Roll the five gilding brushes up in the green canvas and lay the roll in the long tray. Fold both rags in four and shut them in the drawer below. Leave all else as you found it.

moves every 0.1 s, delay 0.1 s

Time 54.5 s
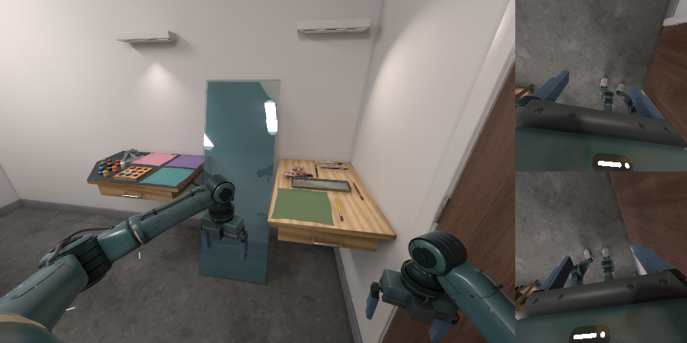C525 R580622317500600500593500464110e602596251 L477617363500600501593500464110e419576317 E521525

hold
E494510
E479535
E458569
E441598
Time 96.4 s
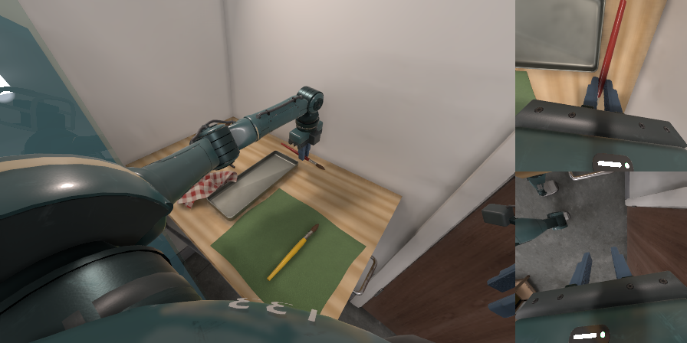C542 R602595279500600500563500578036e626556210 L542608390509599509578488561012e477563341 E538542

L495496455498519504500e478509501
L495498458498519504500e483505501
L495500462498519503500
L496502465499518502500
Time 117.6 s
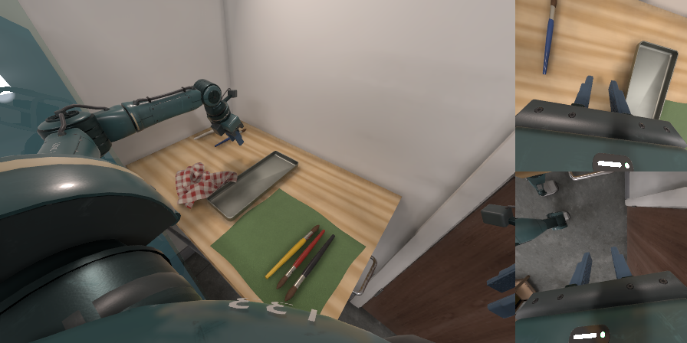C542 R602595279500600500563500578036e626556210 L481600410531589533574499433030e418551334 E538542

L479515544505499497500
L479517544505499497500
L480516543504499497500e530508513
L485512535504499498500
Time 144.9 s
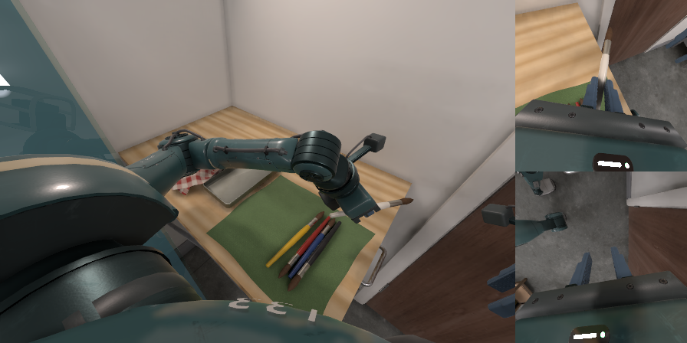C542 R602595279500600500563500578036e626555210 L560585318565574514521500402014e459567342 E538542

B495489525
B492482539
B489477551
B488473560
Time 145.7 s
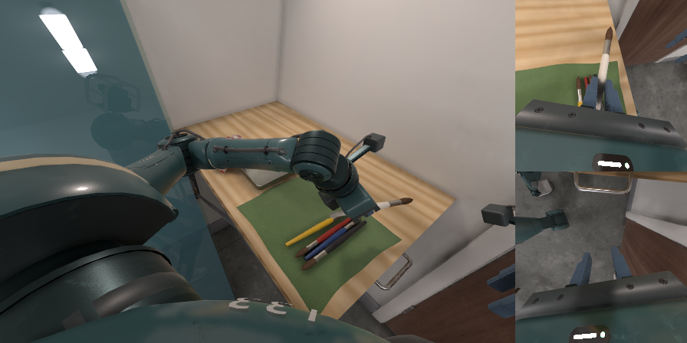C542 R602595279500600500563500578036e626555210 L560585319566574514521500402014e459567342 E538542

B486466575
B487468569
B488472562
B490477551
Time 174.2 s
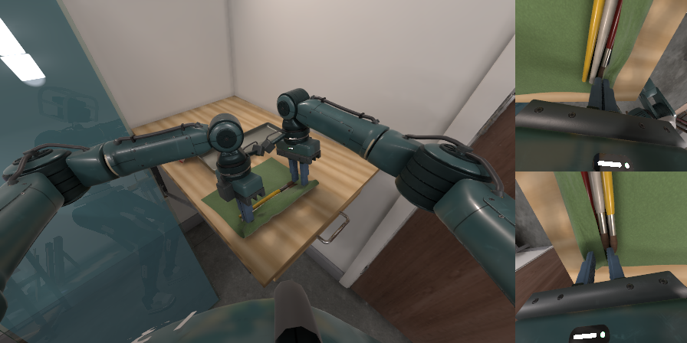C542 R533600354517597481435526571026e568549305 L496600322517597481565475428002e416557312 E508542

R491485509500500500510
R492485507502500501500
R493487503503500502515
R494490497506501505500
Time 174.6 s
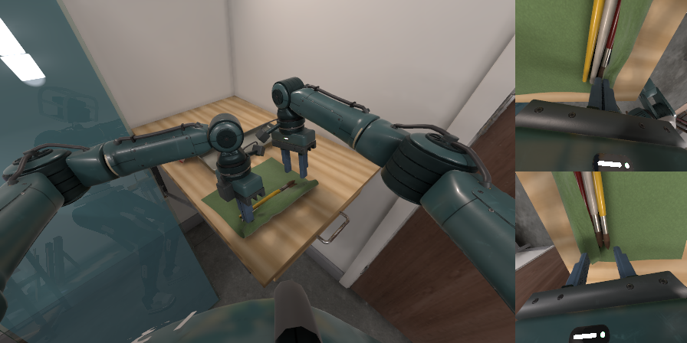C542 R529594358516597482435525571049e562544305 L497600323517597481565475428002e416557312 E508542

R495493491508500507519
R497495488509500508500e538505495
R496495488509500509512
R497496490507500507500
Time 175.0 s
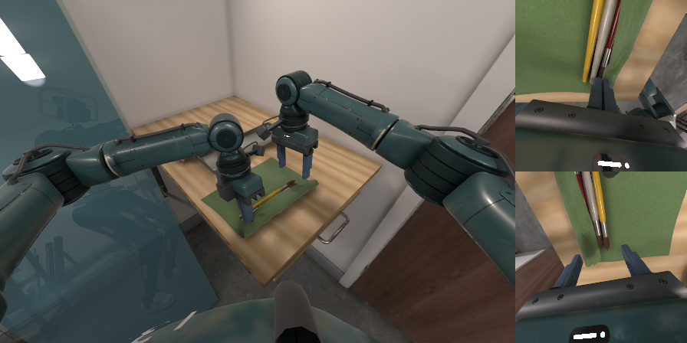C542 R527591354507600493433510574077e576547303 L496600322517597481565475428002e416557312 E508542

R498497493505500505500
R498498496
hold
hold
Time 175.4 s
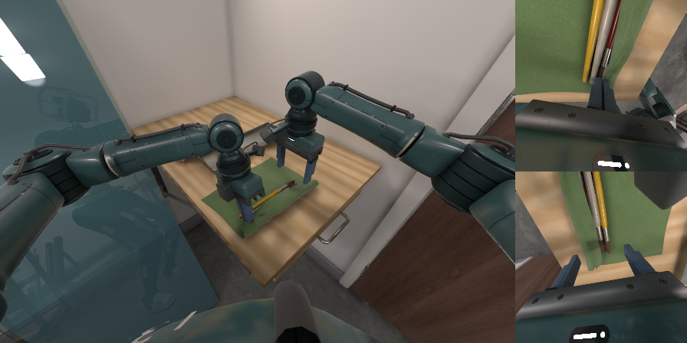C542 R526590351500600500433501574080e580548302 L496600323517597481565475428002e416557312 E508542

hold
R499511503500500501500
R498521506
R499527505
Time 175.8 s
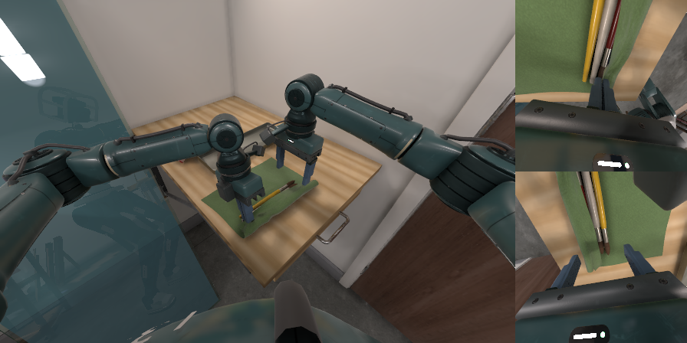C542 R526594353500600499433500574080e580550302 L496600323517597481565475428002e416557312 E508542

R499524503
R500515501501499500500
R500506500
hold
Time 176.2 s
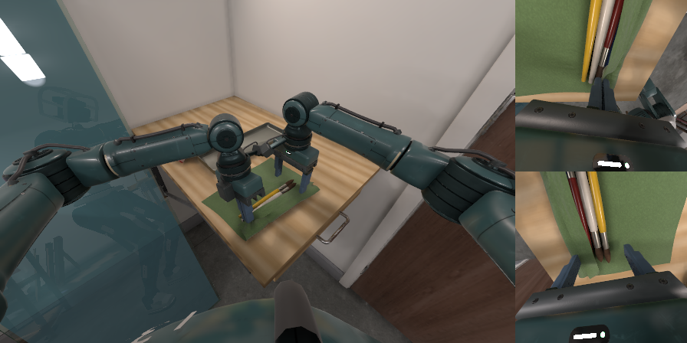C542 R525601353500600500432500574080e579553302 L496600322517597481565475428002e416557312 E508542

R500500500
hold
hold
R500501500500501500500
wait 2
R500501500
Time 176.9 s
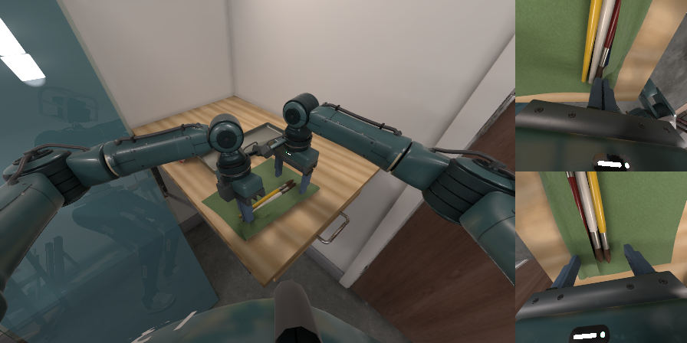C542 R525601353500600500433500574080e579553302 L496601322517597481565475428002e416557312 E508542

hold
R500500500500500499500
hold
R499500500
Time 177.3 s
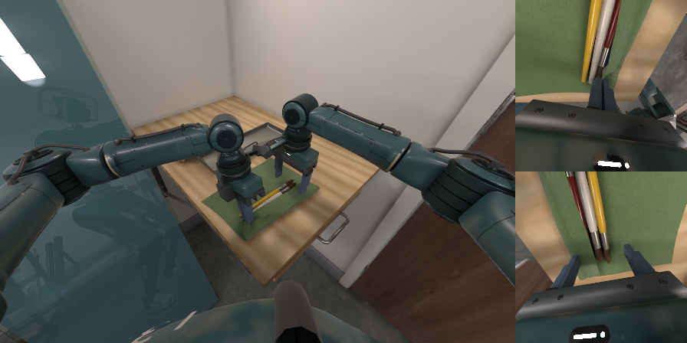C542 R525601353500600500433500574080e579553302 L496601322517597481565475428002e416557312 E508542

R499500501 L499500501
R498500502 L498499502
R496500504 L496499504
R495500506 L495499506
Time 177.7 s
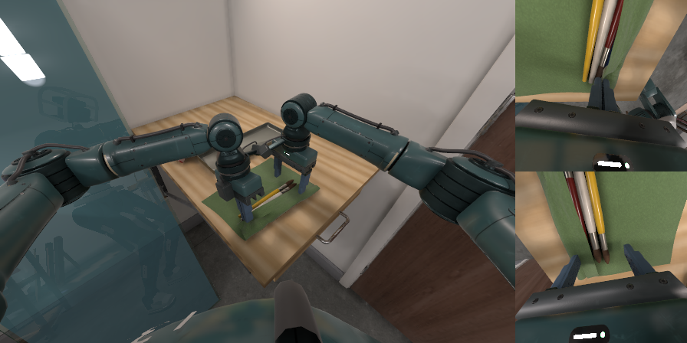C542 R524601354500600500433500574080e578553302 L496600323517597481565475428002e415557312 E508542

R494500507 L494499507
R494499506 L494499507
R494499506 L494500506
R494500506 L494501506499500499500
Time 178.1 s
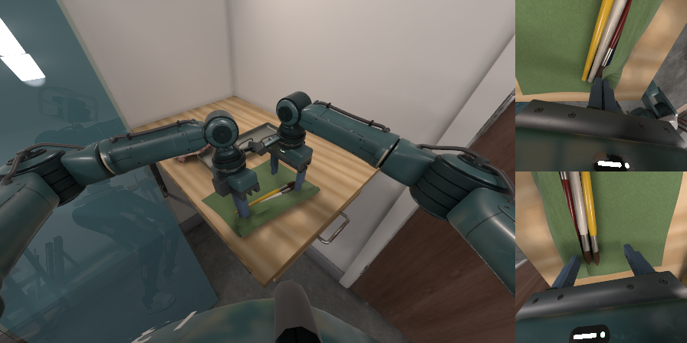C542 R522601357500600500433500574080e574552303 L493600326517597481565475428002e414557311 E508542

R494500507 L494502506
R495500506 L495502506500500500500
R496500505 L496502505
R497500504 L497502504
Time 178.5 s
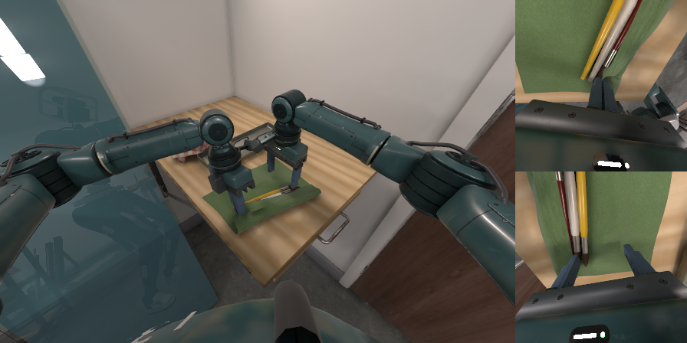C542 R520601359500600500433500574080e570552304 L491601328517597481565474428002e413557311 E508542

L498501502
R499500501 L499501501
hold
hold
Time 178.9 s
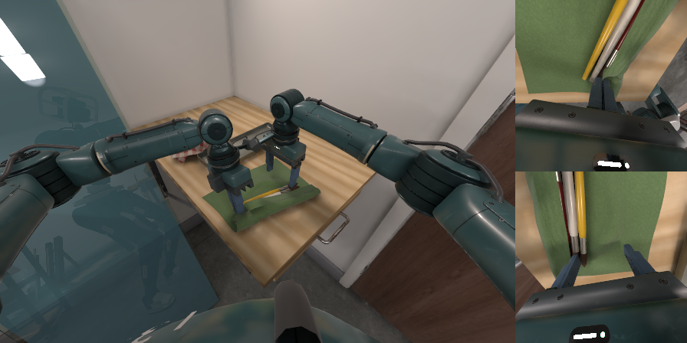C542 R519601360500600500433500574080e569551304 L491601329517597481565474428002e412557311 E508542

hold
hold
R500497499499500500500 L501500499
R501493499 L502500497
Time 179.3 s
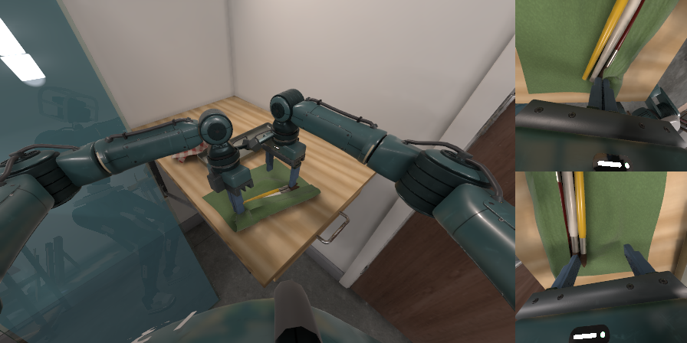C542 R519601360500600500433500574080e569551304 L491601329517597481565474428002e412557311 E508542

R501488499 L503501496
R502486498500499500503 L504501495500499500500
R504487495 L505501495
R506489491 L506501494
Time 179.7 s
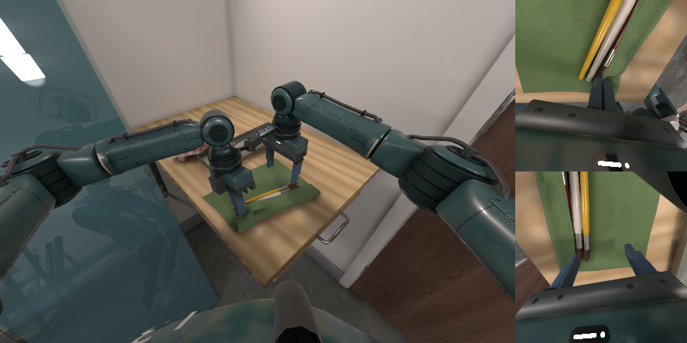C542 R520595359500600500432501574083e570549304 L492601327517597481565474429002e413557311 E508542

R507491489 L506500494
R507492488500500500504 L505500494
R507492488 L505500495
R507493488 L504500495
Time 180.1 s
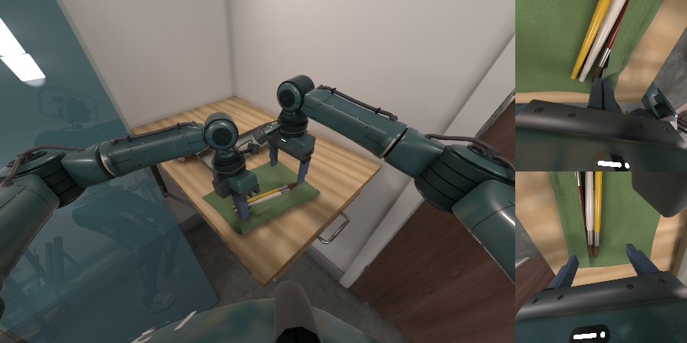C542 R523592354500600500432500574087e577549303 L494601325517597481565474429002e414558311 E508542

R506494490e511497498 L504500496
R504496492e509496498 L503500497e500498501
Le500496501
R501499499
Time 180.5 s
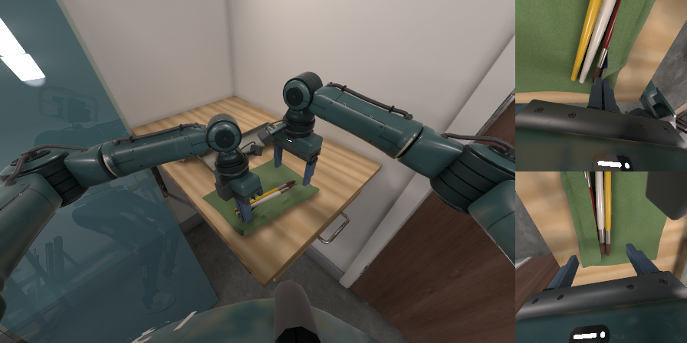C542 R525590350500600500432500574087e580548302 L496601323517597481565474429002e415557312 E508542

hold
L500500500
L500500500500500500518
hold
hold
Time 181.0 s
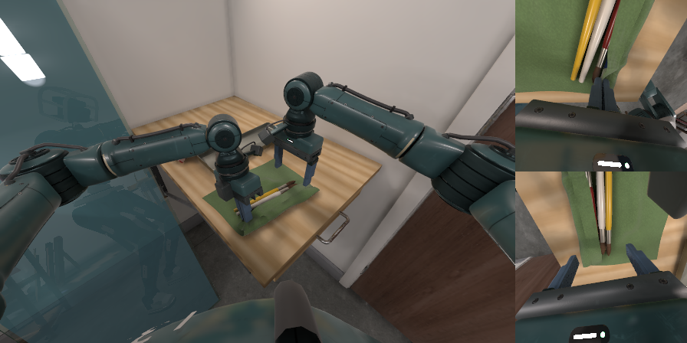C542 R525590350500600500432501574087e580548302 L496601323517597481565474429004e415557312 E508542

hold
hold
hold
R500501499500501500503 L499490501500501500504
R501501499500502500505 L498482502500501500518
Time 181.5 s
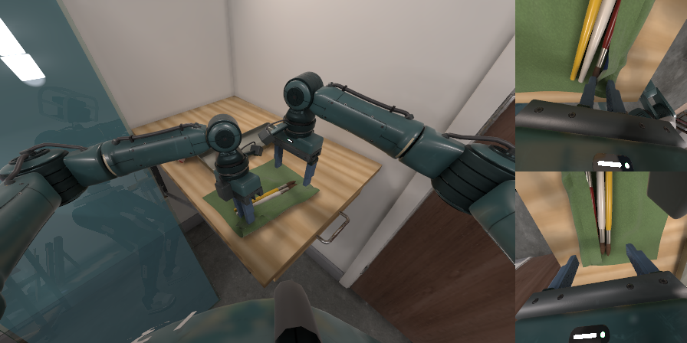C542 R525590350500600500432501574088e580548302 L496601323517597481565474429020e415556312 E508542

R502502498500503500500 L500483504502502502500
R502503497500503501500 L503490505505503504519
R502504496500504501500 L505495506507504505500
R502504496500504500504 L505496506507504506519
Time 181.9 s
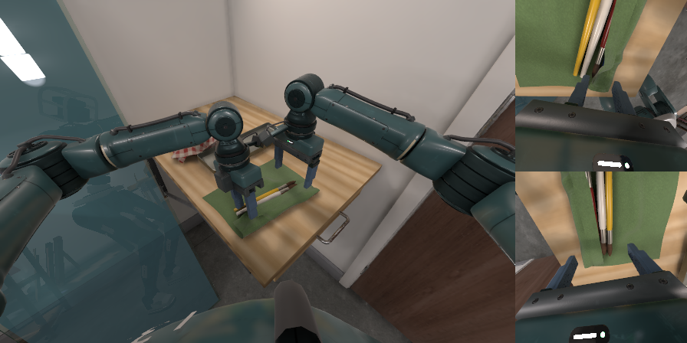C542 R526591349500600500435500576092e582549302 L496595325513598485564480425051e418553314 E508542

R501504496500503500500 L505496505507504506500
R502504497500503500500 L506496505507504506519
R502504497500504500500 L506496505507504505500
R502504497500504500500 L505497506507504505519
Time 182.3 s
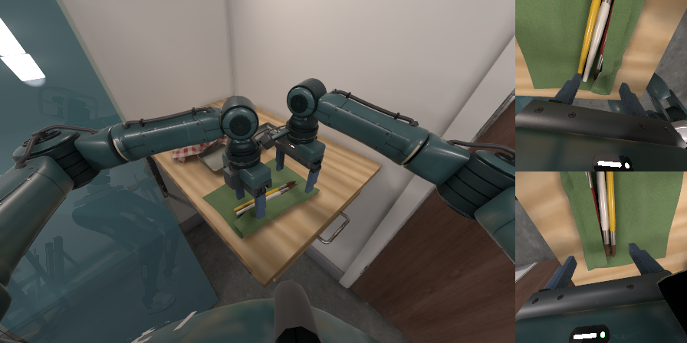C542 R526592348500600500439500580096e584551301 L498593327504600494560493420079e424550317 E508542

R502506497500503500500 L504503505504503503500
R501507498500502500503 L504508504502501502512
R500507499 L504509502
R500505500 L503507502
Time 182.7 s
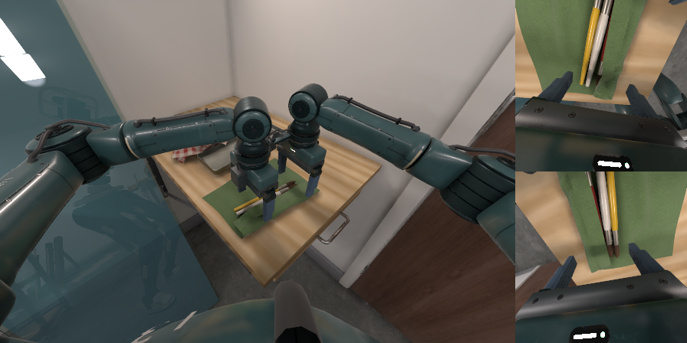C542 R527595347500600500443500582099e584552300 L500595329500600500558500418100e427550318 E508542

R500503500
hold
hold
hold
